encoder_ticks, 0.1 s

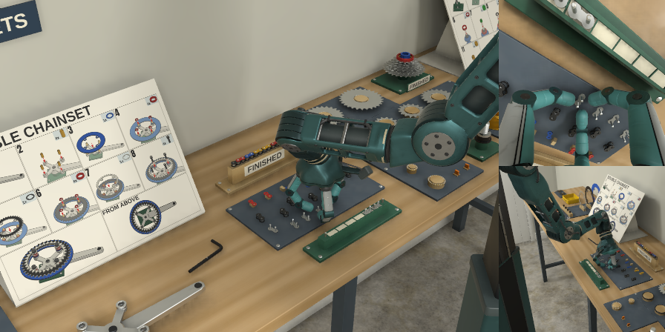R joints -72 20 67 -37 -103 -68, 260 337 1, 0 0 -100, -73 69 -1, 23, tips 0 -20 136, 17 10 136, -17 10 136. Torso joints 823. Base. Camera -808 364 843, 82 9 -56, 9 -100 -3
1232,2272,2808,1627,875,1271,23,0,-20,136,17,10,136,-17,10,136,823,0,0,2048

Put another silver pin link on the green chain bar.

1231,2273,2799,1628,882,1277,23,0,-20,136,17,10,136,-17,10,136,823,0,0,2048
